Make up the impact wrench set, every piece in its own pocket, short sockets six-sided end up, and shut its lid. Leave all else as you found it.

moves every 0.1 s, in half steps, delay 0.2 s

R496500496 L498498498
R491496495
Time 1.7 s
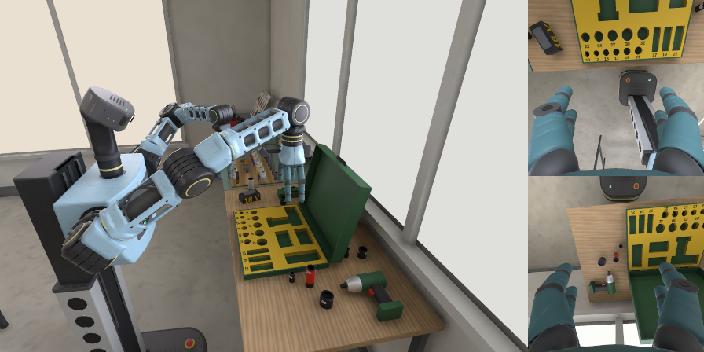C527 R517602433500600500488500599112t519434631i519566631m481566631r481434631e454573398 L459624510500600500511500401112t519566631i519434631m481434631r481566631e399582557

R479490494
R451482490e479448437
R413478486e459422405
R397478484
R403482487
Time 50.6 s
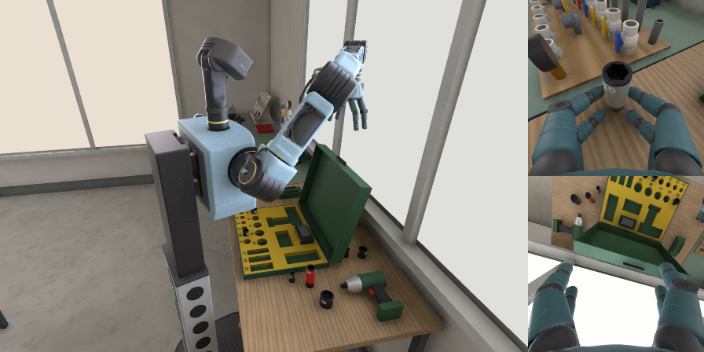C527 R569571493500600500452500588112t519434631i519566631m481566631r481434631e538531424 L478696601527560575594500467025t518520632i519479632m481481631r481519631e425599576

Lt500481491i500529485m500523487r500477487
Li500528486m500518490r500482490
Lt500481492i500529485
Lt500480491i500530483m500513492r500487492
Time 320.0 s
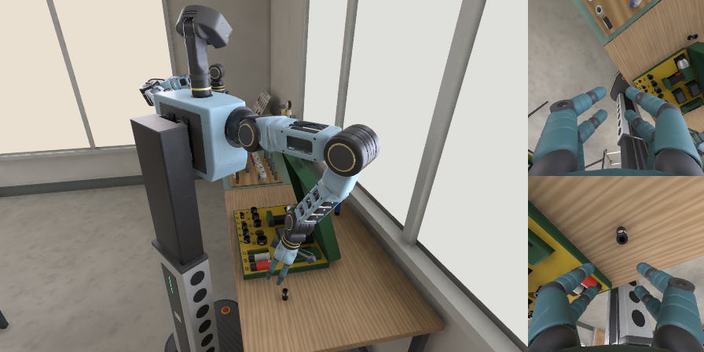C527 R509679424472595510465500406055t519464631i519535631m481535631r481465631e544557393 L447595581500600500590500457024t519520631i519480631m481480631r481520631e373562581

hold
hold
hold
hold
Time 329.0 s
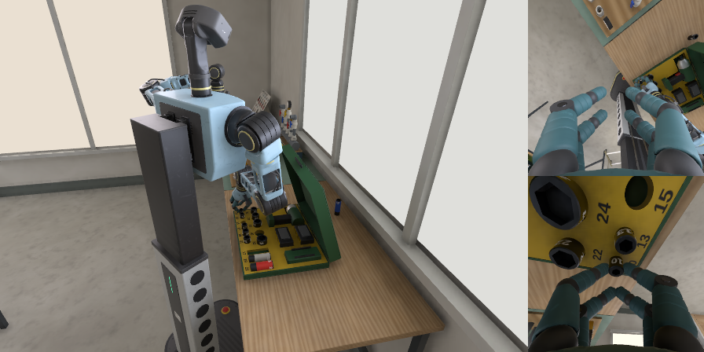C527 R468692546486595529410499457017t518484631i519517631m481507628r481493628e503629459 L446595581500600500590500457024t519520631i519480631m481480631r481520631e373561581

hold
Rt500499500i500501500m500507502r500494502
Rm500508502r500493502
Rm500507502r500493502
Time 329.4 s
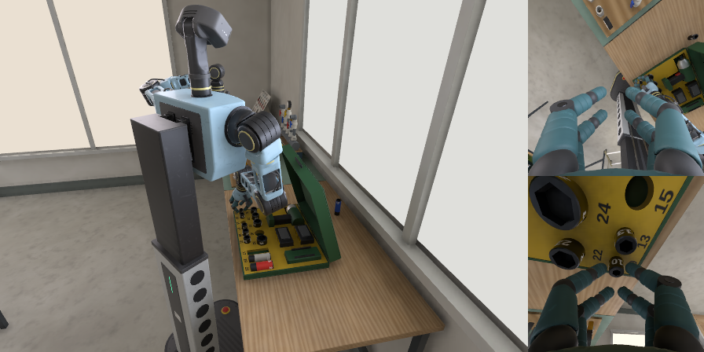C527 R468692546486595529410499457025t518480631i519521631m481511628r481489628e503629459 L446595581500600500590500457024t519520631i519480631m481480631r481520631e373561581

Rm500505501
Rm500503501r500497501
Rr500498501
hold
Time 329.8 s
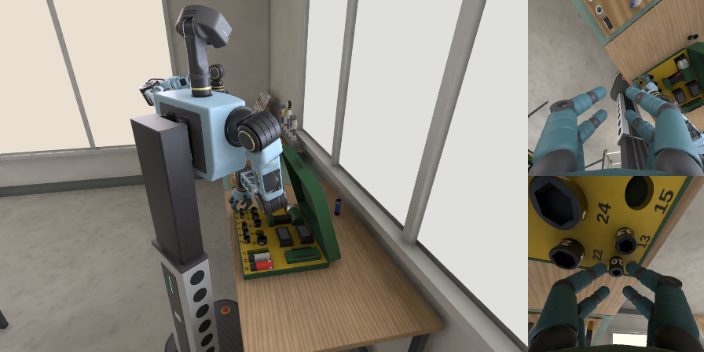C527 R468692546486595529410499457025t518480631i519521631m481519631r481481631e503629459 L446595581500600500590500457024t519520631i519480631m481480631r481520631e373561581

Rm500501500
hold
R498488498
R498468498
R500442496
R501418494500500498500
R502410484496496496500
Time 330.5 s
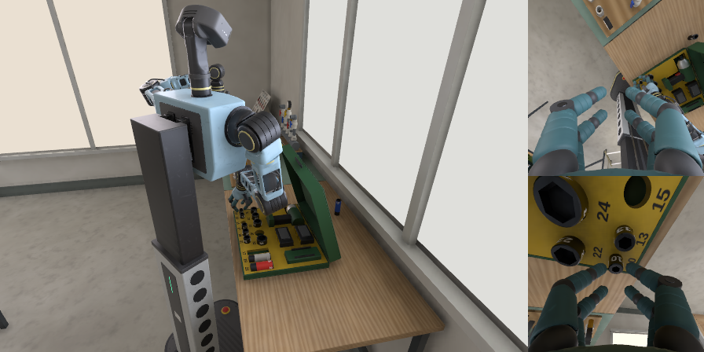C527 R468688546486595529410499457025t518480631i519521631m481520631r481480631e504629459 L446595581500600500590500457024t519520631i519480631m481480631r481520631e373561581

R504420466491492493500
R507438438483488488500
R511452407474482483500e514502483
R511460385466478478500
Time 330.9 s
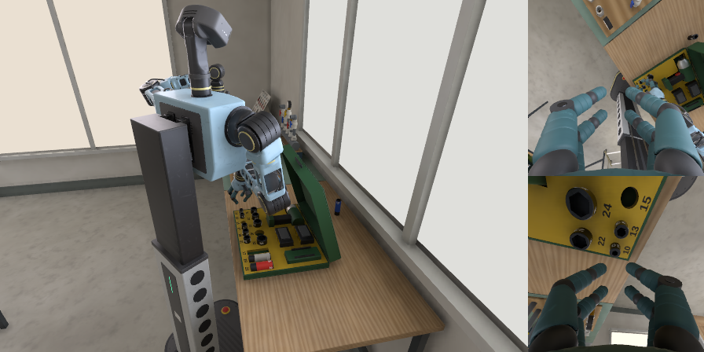C527 R468676542488596525411501455025t518480631i519521631m481520631r481480631e507628458 L446595581500600500590500457024t519520631i519480631m481480631r481520631e373561581

R512466375462474478500
R511472387466476480500
R510482415472482485500
R506488444
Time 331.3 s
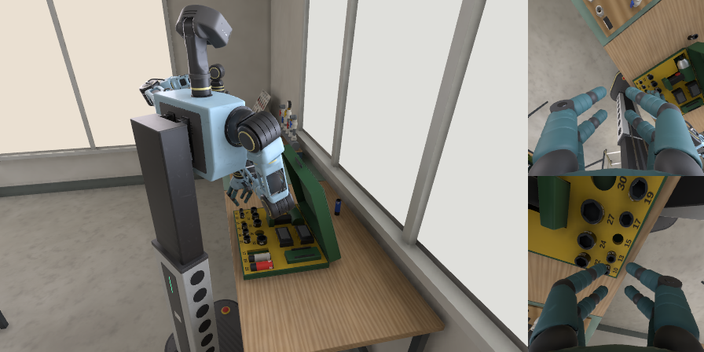C527 R470670524496600509417502445025t518480631i519521631m481520631r481480631e509629454 L446595581500600500590500457024t519520631i519480631m481480631r481520631e373561581

R503494470489494495500
hold
hold
R500500496
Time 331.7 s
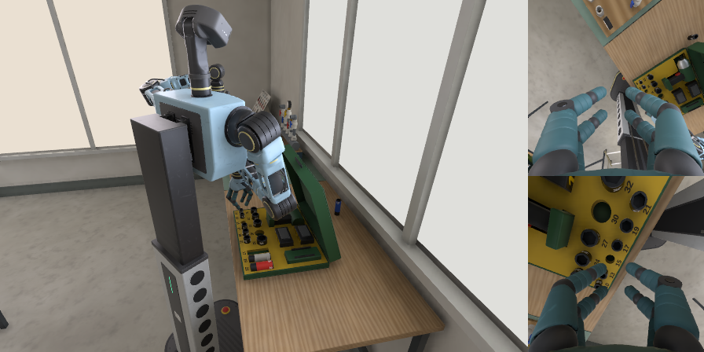C527 R471669518500600501420501441025t518480631i519521631m481520631r481480631e510629453 L446595581500600500590500457024t519520631i519480631m481480631r481520631e373561581

hold
hold
B500501498
B500503493
B500506484
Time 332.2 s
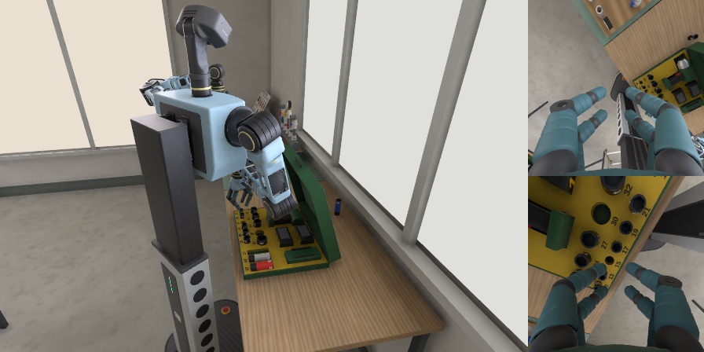C527 R471669518500600500420500440025t518480631i519521631m481520631r481480631e510629453 L447595581500600500590500457024t519520631i519480631m481480631r481520631e373561581

B500509475
B501512466
B501515458
B501518450
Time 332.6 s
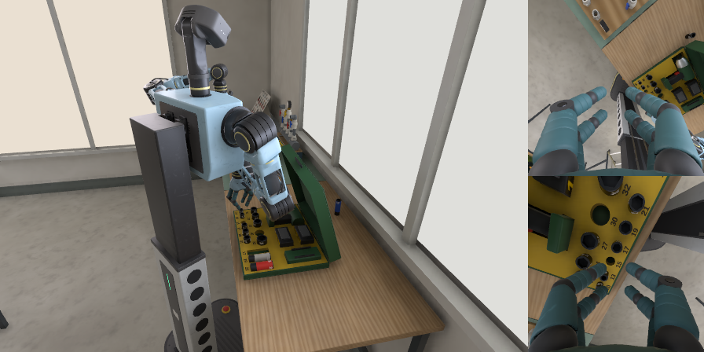C527 R472669518500600500416500446025t518480631i519521631m481520631r481480631e507629452 L451595583500600500587500451024t519520631i519480631m481480631r481520631e378561587

B501521442
B502524436
B502526430
B502527425
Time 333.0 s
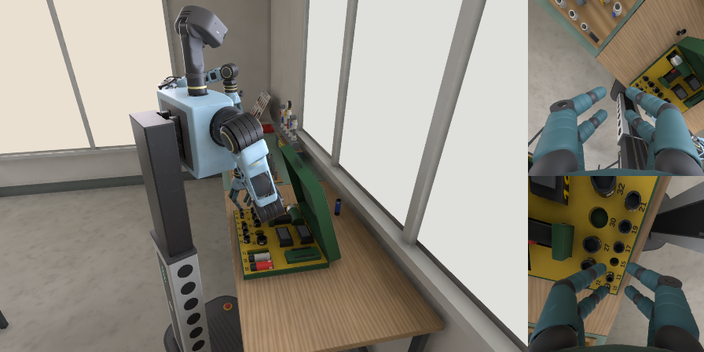C527 R474669519500600500409500460025t518480631i519521631m481520631r481480631e498629448 L464595586500600500578500438024t519520631i519480631m481480631r481520631e393561602

B502528420
B503530417
B503531414
B503532413
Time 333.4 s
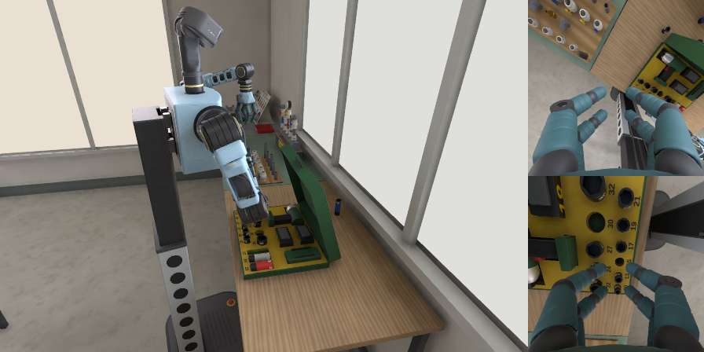C527 R477669519500600500402500481025t518480631i519521631m481520631r481480631e484629445 L482595587500600500563500422024t519520631i519480631m481480631r481520631e416561619

B503532412
B503532412
B503531413
B502530415
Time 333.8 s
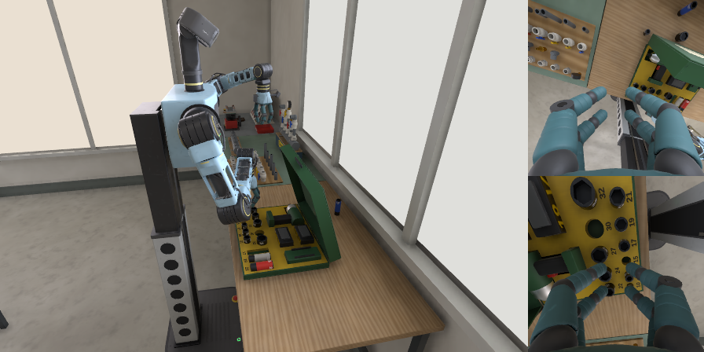C527 R480669519500600500400500506025t518480631i519521631m481520631r481480631e469629445 L502595584500600500542500409024t519520631i519480631m481480631r481520631e446561630

B502529418
B502528422
B502527427
B502525433
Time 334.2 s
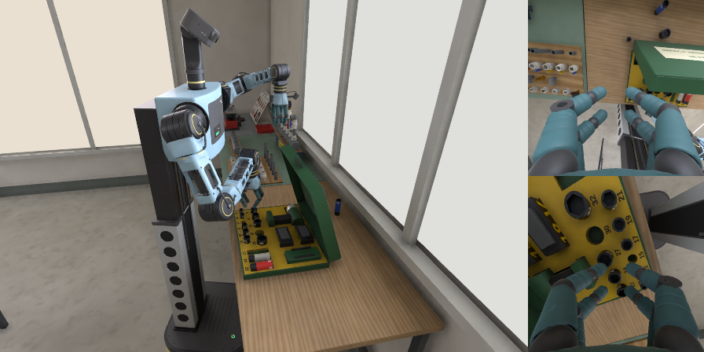C527 R484669518500600500404500529025t518480631i519521631m481520631r481480631e455629448 L520595576500600500519500402024t519520631i519480631m481480631r481520631e476561634

B502522439
B501519446
B501517453
B501514461
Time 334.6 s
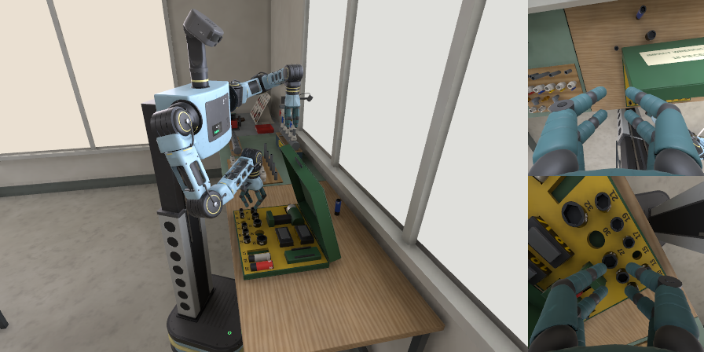C527 R486669517500600500411500545025t518480631i519521631m481520631r481480631e445629453 L532595568500600500502500400024t519520631i519480631m481480631r481520631e499561632

B501511470
B500508479
B500505487
hold
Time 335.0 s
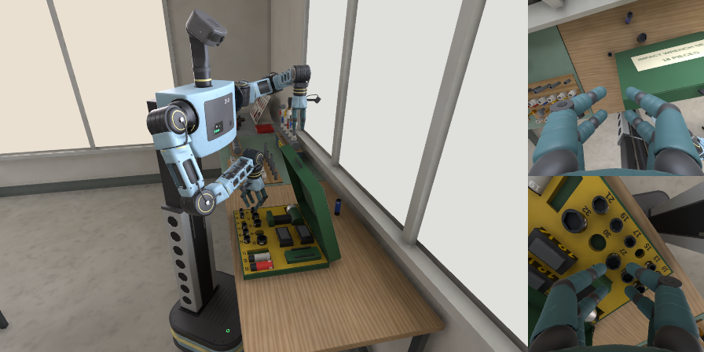C527 R487669516500600500415500553025t518480631i519521631m481520631r481480631e441629457 L537595562500600500492500400024t519520631i519480631m481480631r481520631e511561630

hold
hold
hold
hold
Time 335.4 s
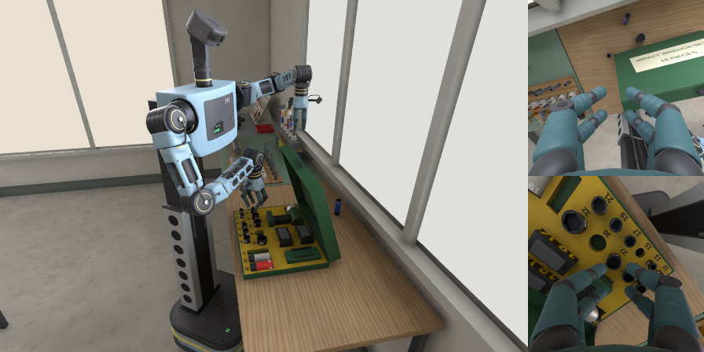C527 R487669516500600500416500554025t518480631i519521631m481520631r481480631e440629457 L538595561500600500491500400024t519520631i519480631m481480631r481520631e512561630

L498472500t500504500i500496500m500496500r500504500
L496448500t500516500i500484500m500484500r500516500
L496432500500502500500t500517500i500483500m500483500r500517500
L498438500498508500500
